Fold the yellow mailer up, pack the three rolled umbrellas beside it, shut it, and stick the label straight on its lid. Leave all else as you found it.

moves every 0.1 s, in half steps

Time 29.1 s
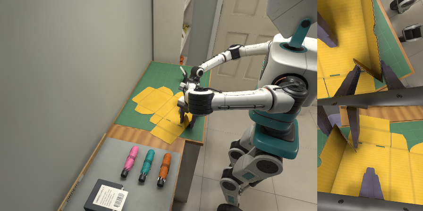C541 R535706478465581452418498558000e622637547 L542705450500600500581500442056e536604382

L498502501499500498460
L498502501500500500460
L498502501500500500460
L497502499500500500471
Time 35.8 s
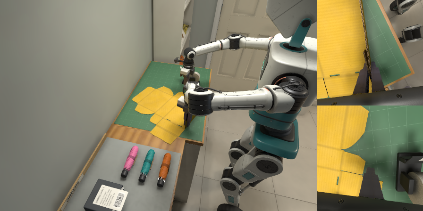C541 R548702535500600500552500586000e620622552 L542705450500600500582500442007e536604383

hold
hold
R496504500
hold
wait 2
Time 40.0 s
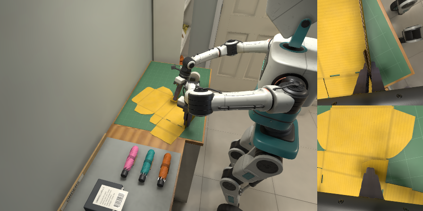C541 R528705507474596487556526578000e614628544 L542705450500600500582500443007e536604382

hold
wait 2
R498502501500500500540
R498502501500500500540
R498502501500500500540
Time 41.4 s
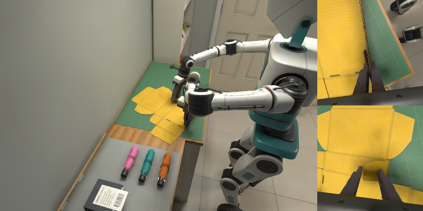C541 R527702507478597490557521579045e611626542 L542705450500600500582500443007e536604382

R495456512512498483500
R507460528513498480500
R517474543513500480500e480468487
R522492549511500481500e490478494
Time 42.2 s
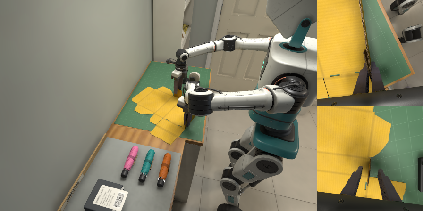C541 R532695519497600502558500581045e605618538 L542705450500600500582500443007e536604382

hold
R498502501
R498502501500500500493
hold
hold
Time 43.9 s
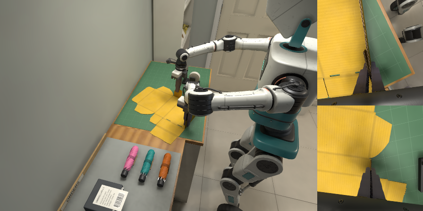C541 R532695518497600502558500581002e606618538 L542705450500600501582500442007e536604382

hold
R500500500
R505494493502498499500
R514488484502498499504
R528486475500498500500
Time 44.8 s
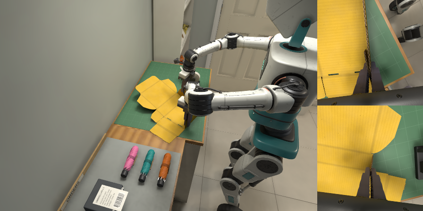C541 R541692514493599508560498580004e612618545 L542705450501600500581500441007e536604382

R542526450495494498500e514512511
R538534454495494498504e510512506
R532542462495494498500
R525546470
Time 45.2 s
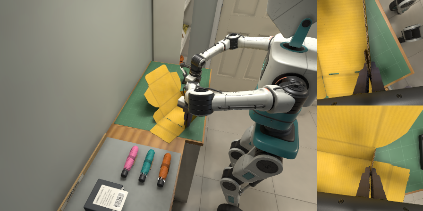C541 R550696507491599509560498580005e614619547 L542705450500600500581500441007e536604382

R515548477492494497504
R507548483
R499548489
R496548493
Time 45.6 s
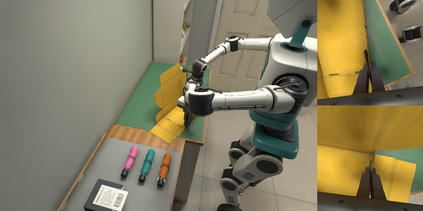C541 R553703504491599507559499581004e615623547 L542705450500600500581500442007e536605382

R496542496496496497504
R496536497
R498530496498498496504
hold
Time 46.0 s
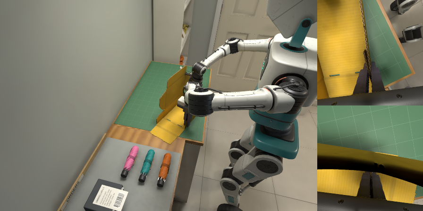C541 R553707504491599507558500581003e615626546 L542705450500600501581501442007e536605382

hold
hold
R498520496499498498500
R498520496499498498504
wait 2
L499520498497502499537
hold
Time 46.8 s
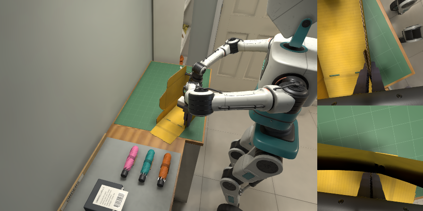C541 R553707504491599506558500581003e615626546 L542705450500600501581500442007e536605382

hold
L499520498498500501500
hold
hold
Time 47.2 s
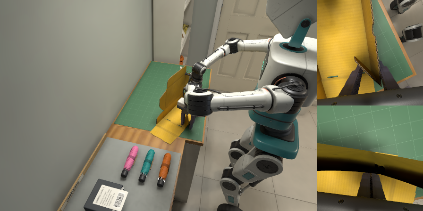C541 R552707504491599506558500581003e615626546 L542707449500600500582500442044e536606383

hold
hold
L489496496
L473484487500502500500
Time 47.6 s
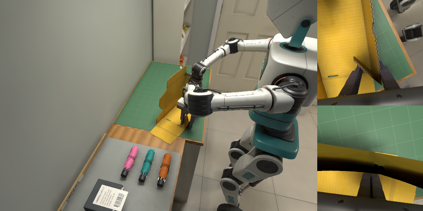C541 R552707504491599506558500581003e615626546 L541706449500600500581500442044e536605383

L457478477502502499500
L448480468503502496500e504482458
L436484469510500493500
L423490480518500487500
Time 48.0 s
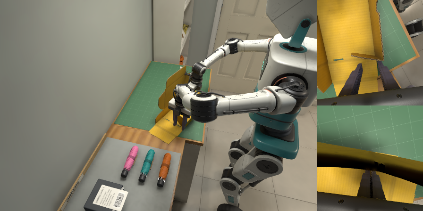C541 R552707504491599507558500581003e615626546 L528702443504600506581500441044e537603373

L418496487524500481500
L417496490526500480500
L415494495526500480500
L412494503525500483500
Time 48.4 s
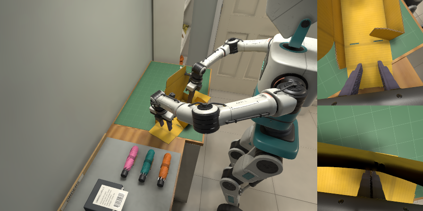C541 R552707504491599507558500581003e615626546 L509700441519595525581499441044e539609367

L418498519522500487500
L427502536515498490500e492530578
L449504550510492493500e494522579
L494504555509482496500e500510522
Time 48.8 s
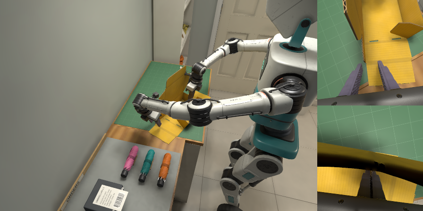C541 R552707504491599507558500581003e615626546 L497700450525589537583499445044e537616382

L529508546506468499500e504494458
L538506528501450502500e505478428
L536504514496438502500e507462429
L532504506496436502500e505456448
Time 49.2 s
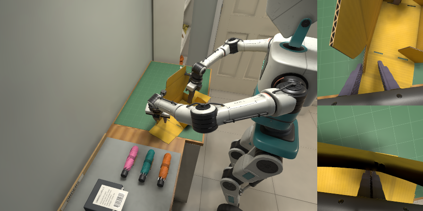C541 R552707504491599507558500581003e615626546 L505701455508590544598501481044e538611370

L530504503496440500500e505454469
L528502502495442498500e501454488
L525500505496444496500e495460507
L524502508496444496500e495482513
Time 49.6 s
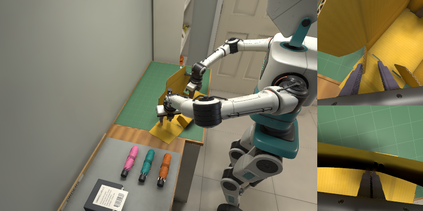C541 R552707504491599507558500581003e615625546 L511701455489591540597500525044e538602367

L522502509494444496500e496508509
Re501512497 L523502511493438495500e496530515
L523502520493430495500e493528535
L529504539492434493500e488518571
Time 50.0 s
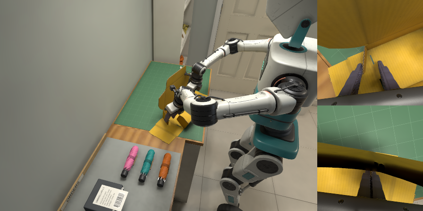C541 R552707504491599507558500581003e615626546 L517701459476594526574500567044e537605372

L533504557491446491500e489512590
L528504560493468490500e494508588
L521504556496488491500
L510504551496498493500
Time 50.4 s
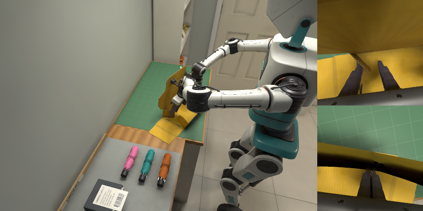C541 R552707504491599507558500581003e615626546 L523701471477596516559501581044e536607390

L503502546497502495500
L495500536498502496500
L491502527498500496500
L492502515
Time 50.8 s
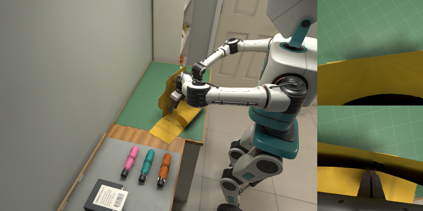C541 R552707504491599507558500581003e615626546 L522701479480597514559500581044e537609399

L495502503
L501502479504500504500
L505502455507500510500
L498500438512500514500
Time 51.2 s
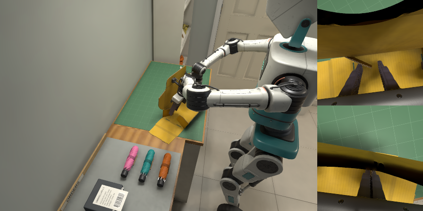C541 R552707504491599506558500581003e615626546 L523701472475595518559500581044e536608393

L492500435513500518500e498490416
L492496448515500522500
L493488463518500527500
L497486472521500530500
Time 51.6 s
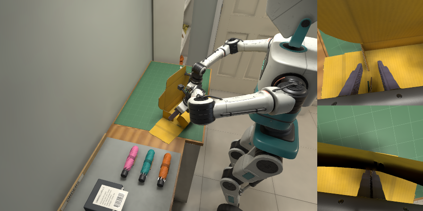C541 R552707504491599506558500581003e615626546 L521699461458586530559500581044e537608376

L498486479523500533500
L498486487525500537500
L499486494527500536500
L499490498518502522500
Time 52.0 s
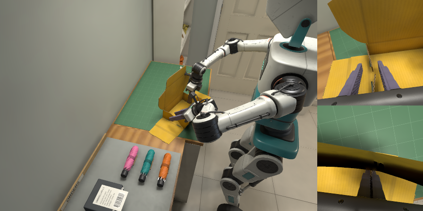C541 R552707504491599506558500581003e615626546 L522696458439566544559500581044e541618365

L498496501
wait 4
L498502501
hold
hold
L500502500500500500493
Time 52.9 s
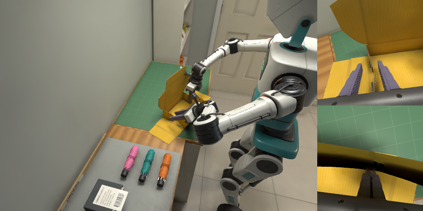C541 R552707504491599506558500581003e615626546 L522696458438564545559500580044e541619364

hold
hold
L498502501500500500493
hold
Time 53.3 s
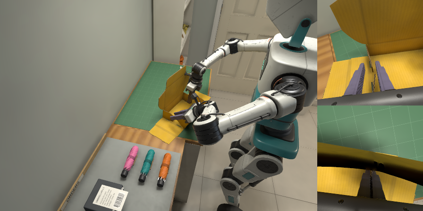C541 R552707504491599506558500581003e615626546 L522696458438564546559500580030e541619364

L498502501500500500493
hold
L498502501499500498493
Le496492506
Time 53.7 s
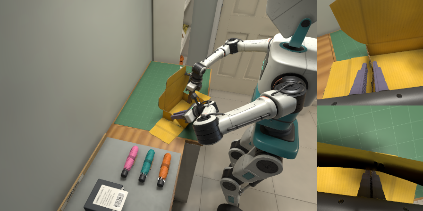C541 R552707504491599506558500581003e615626546 L522696458439565545559500580016e541619364

L498502501500500500494
hold
L497502499500498500497
hold
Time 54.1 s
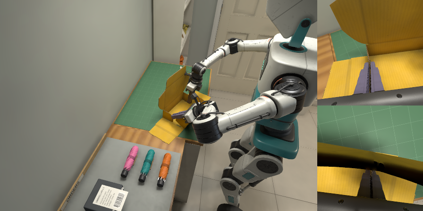C541 R552707504491599506558500581003e615626546 L522696458438564545559500581005e541619365

L499500503500500500497
hold
hold
L493508504496500496500
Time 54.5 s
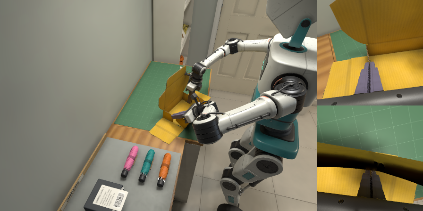C541 R552707504491599506558500581003e615626546 L522696458439565546560500580003e541618364

L484518504488502484500
L480526505481500476504
L483534506478498473500
L490538507478500473500
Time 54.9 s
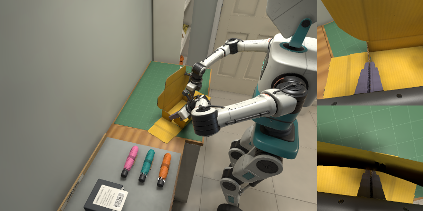C541 R552707504491599506559500581003e615626546 L518700459451579537560500580003e539613368

L494538505480500474500e486472545
L496536504481500476500e488476548
L497534504481500476500e492488546
L500534504486500480500e495496538
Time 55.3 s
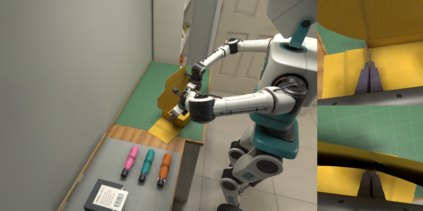C541 R552707504491599506559500581003e615626546 L517706460467591525560500580003e537607377

L502530504e498508523
L501528502
L501528502
hold
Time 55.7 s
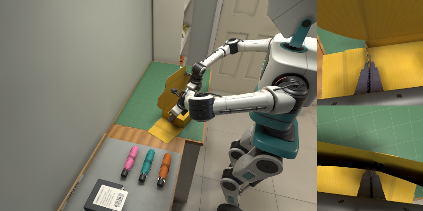C541 R552707504491599506558500581003e615626546 L517706460468592524560500580003e536607379

hold
hold
R496504502500500500500
hold
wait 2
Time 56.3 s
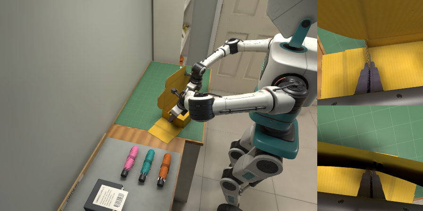C541 R552707504491599506559500581003e615626546 L517707460468592524560500580003e536607379

R498502501
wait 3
R498502501500500500510
R498502501500500500507
hold
hold
R500496500499498498500
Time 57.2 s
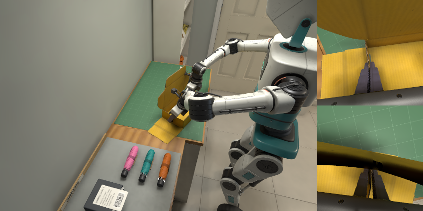C541 R552707504491599506559500581009e615626546 L517707460468592524560500580003e536607379

R505470497499496498500
R508440494
R508418494
R515410499
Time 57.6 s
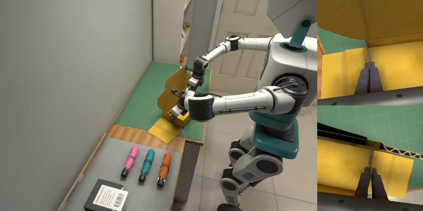C541 R554695503491599506557500582009e616621549 L517707460468592524560500580003e536607379

R541432520504502503500e527462536
R566462543504504504500
R573492562
R566512574497500495500
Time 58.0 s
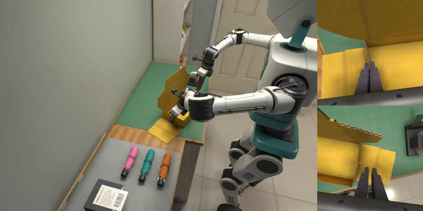C541 R565684509488599508559500581009e627615559 L517707460468592524560500580003e536607379

R556528582494496487500
R548536583491494487500
R543544581490494485500e564498526
R537550571493494486500
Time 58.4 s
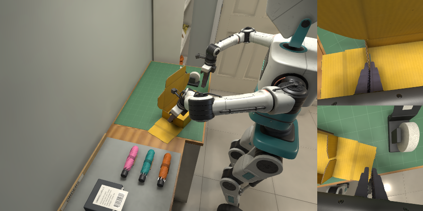C541 R577690527495600503556500583009e644616567 L517707460468592524560500580003e536607378

R520556541496496493500
R505556515
R500534504
hold
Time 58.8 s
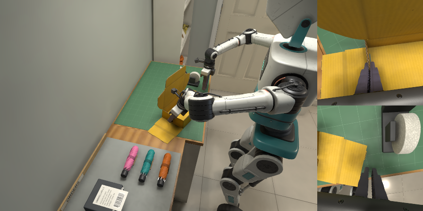C541 R581702534500600500554500584009e647619567 L517707460468592524560500580003e536607379

R497502499
R497502499499500498500
hold
hold
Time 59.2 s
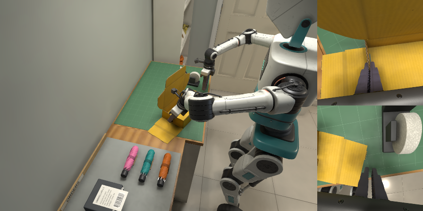C541 R581702534500600500554500584009e647619567 L517707460468592524560500580003e536607379

R496524497500502500500
R496542493500504500500
R496534493
R495516494
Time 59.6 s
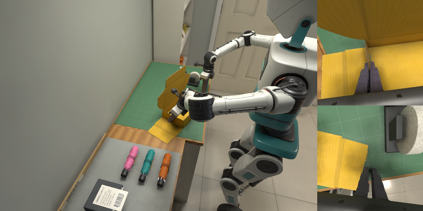C541 R581708533500600500555500583009e646622566 L517707460468592524560500580003e536607379

R493506495
R492504493
R492502493
R492502493501500502500
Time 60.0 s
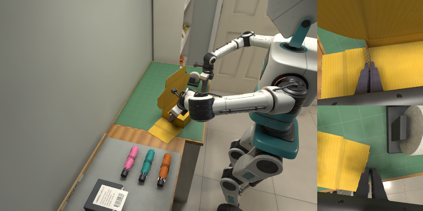C541 R580708532501600500556499583008e644623565 L517707460468592524560500580003e536607379

R492502493510500515500
R493500495516500528500
R494498492519500533500
R494498492519502533500
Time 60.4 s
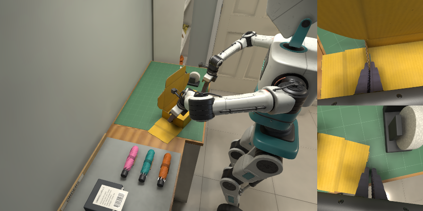C541 R580708532484598513557498582008e649623567 L517707460468592524560500580003e536607379

R493498490515512526500
R492498488508520521500e497512495
R492498488492514520500
R490498489475502521500
